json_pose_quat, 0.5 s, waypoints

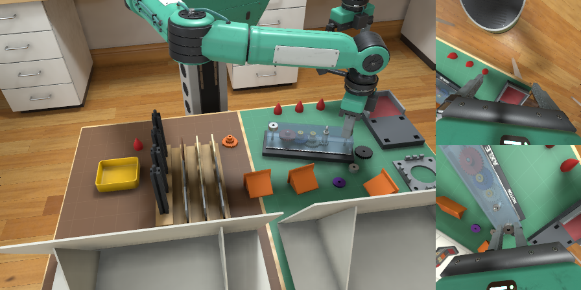R 671 64 77, 0 0 -100, -60 80 0, 24. L 451 218 153, 0 0 -100, 0 100 0, 110. Camera 1158 -494 673, -67 29 -68, 43 90 -5
{"right": {"position": [0.671, 0.064, 0.077], "rotation": [0.000, -0.315, 0.949, -0.002], "gripper": 0.024}, "left": {"position": [0.451, 0.218, 0.153], "rotation": [0.002, 0.001, -1.000, 0.000], "gripper": 0.110}}

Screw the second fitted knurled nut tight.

{"right": {"position": [0.672, 0.065, 0.077], "rotation": [-0.002, 0.099, 0.995, -0.002], "gripper": 0.000}, "left": {"rotation": [0.001, 0.000, -1.000, 0.000]}}
